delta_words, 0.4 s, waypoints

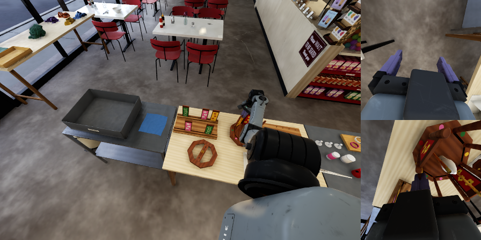R 474 810 611, 0 100 0, 52 -1 -86, 5. L -175 731 -178, -17 98 7, 41 0 91, 94. Base. Head -66 55. Camera 980, 0 82 58, 100 0 0

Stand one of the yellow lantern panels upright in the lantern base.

R down 2 tipaway 0 open 19 L right 0 B500500500
